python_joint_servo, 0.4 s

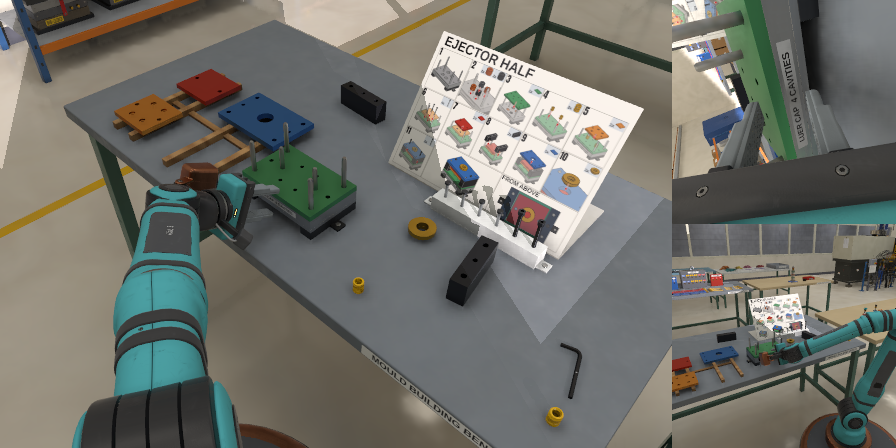R joints -74 -22 138 -75 52 11, 343 373 61, 86 24 -45, -43 -14 -89, 40. Base. Camera 25 -404 793, 38 62 -69, 86 -51 1
arm.servo_j([-1.294, -0.392, 2.406, -1.310, 0.907, 0.198])
arm.gripper.move(0.040)
base.move(0.000, 0.000, 0.000)

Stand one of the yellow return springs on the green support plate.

arm.servo_j([-1.149, -0.557, 2.391, -0.731, 0.877, -0.440])
